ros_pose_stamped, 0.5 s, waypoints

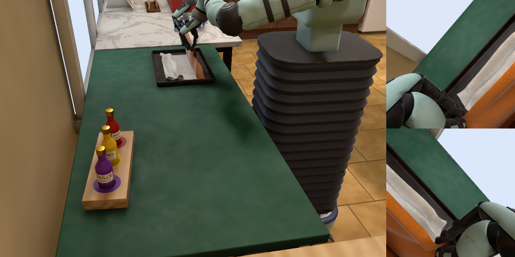R 438 -326 128, -15 -1 -99, 99 7 -15, 0, tips 12 28 105, 21 37 104, 3 39 106. L 424 -110 129, -15 0 -99, -99 -7 15, 0, tips 13 -28 104, 18 -37 104, 6 -36 104. Base. Camera 538 1165 604, -8 -83 -55, -100 10 0
right_pose: {position: {x: 0.4380, y: -0.3262, z: 0.1279}, orientation: {x: -0.681, y: -0.728, z: 0.057, w: 0.052}}
right_gripper: {position: 0.0000}
right_thumb: {thumb_x: 0.0118, thumb_y: 0.0283, thumb_z: 0.1048}
right_index: {index_x: 0.0208, index_y: 0.0373, index_z: 0.1039}
right_middle: {middle_x: 0.0034, middle_y: 0.0389, middle_z: 0.1058}
left_pose: {position: {x: 0.4237, y: -0.1101, z: 0.1289}, orientation: {x: 0.728, y: -0.681, z: -0.057, w: 0.053}}
left_gripper: {position: 0.0000}
left_thumb: {thumb_x: 0.0132, thumb_y: -0.0279, thumb_z: 0.1037}
left_index: {index_x: 0.0184, index_y: -0.0375, index_z: 0.1039}
left_middle: {middle_x: 0.0056, middle_y: -0.0363, middle_z: 0.1044}
base: {forward: 0.0000, left: 0.0000, turn_left: 0.000}

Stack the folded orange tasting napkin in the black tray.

right_pose: {position: {x: 0.4861, y: -0.3234, z: 0.0719}, orientation: {x: -0.681, y: -0.727, z: 0.065, w: 0.058}}
right_gripper: {position: 0.0001}
right_thumb: {thumb_x: 0.0148, thumb_y: 0.0464, thumb_z: 0.0985}
right_index: {index_x: 0.0166, index_y: 0.0303, index_z: 0.0998}
right_middle: {middle_x: 0.0038, middle_y: 0.0323, middle_z: 0.1017}
left_pose: {position: {x: 0.4715, y: -0.1073, z: 0.0717}, orientation: {x: 0.728, y: -0.680, z: -0.059, w: 0.061}}
left_thumb: {thumb_x: 0.0145, thumb_y: -0.0417, thumb_z: 0.0989}
left_index: {index_x: 0.0159, index_y: -0.0283, index_z: 0.0993}
left_middle: {middle_x: 0.0045, middle_y: -0.0324, middle_z: 0.1019}
base: {forward: 0.0000, left: 0.0001, turn_left: 0.000}
